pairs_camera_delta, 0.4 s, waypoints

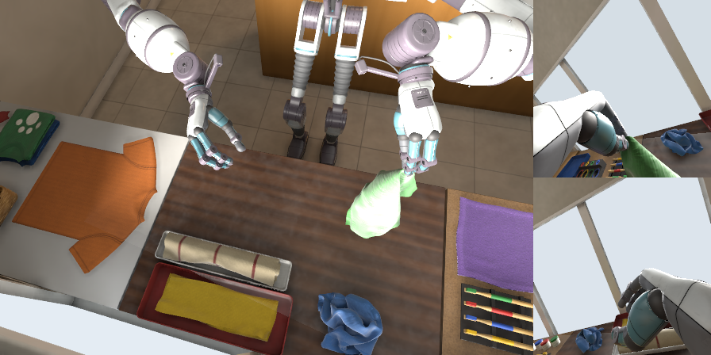R -87 -63 845, 70 70 16, -49 62 -61, 40, tips 22 28 153, 30 88 154, 6 88 154. L 303 -28 715, 12 79 60, -9 -60 80, 0, tips 20 -50 154, 25 -68 156, 5 -61 154. Base. Camera 1812, -7 -45 -89

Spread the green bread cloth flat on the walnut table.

R: position x=+25 y=-10 z=-5 rotation rx=-1.6 ry=+12.2 rz=-2.2 grip=+1 thumb thumb_x=+0 thumb_y=+0 thumb_z=+0 | L: position x=-50 y=-17 z=-79 rotation rx=+0.8 ry=-3.7 rz=-6.6 thumb thumb_x=+5 thumb_y=-33 thumb_z=-14 index index_x=+4 index_y=+24 index_z=-10 middle middle_x=+2 middle_y=+9 middle_z=-5 | base forward=+0 left=+0 turn_left=+0.0
